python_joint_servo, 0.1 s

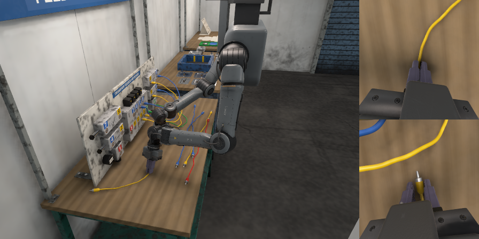R joints 25 -9 -54 58 4 -97 134, 436 19 17, 2 -38 -93, -100 -6 0, 23. L joints -4 25 -18 96 -2 -85 95, 415 348 17, 12 35 -93, 95 -31 0, 6. Torso joints 594. Base. Camera 32 1247 871, 20 -85 -49, -97 -22 -2
right.servo_j([0.443, -0.160, -0.950, 1.014, 0.076, -1.698, 2.330])
right.gripper.move(0.023)
left.servo_j([-0.067, 0.430, -0.307, 1.679, -0.036, -1.488, 1.654])
left.gripper.move(0.006)
torso.move(0.594)
base.move(0.000, 0.000, 0.000)

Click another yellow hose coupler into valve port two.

right.servo_j([0.442, -0.159, -0.953, 1.016, 0.077, -1.697, 2.332])
right.gripper.move(0.000)
left.servo_j([-0.068, 0.427, -0.301, 1.679, -0.038, -1.487, 1.651])
left.gripper.move(0.028)
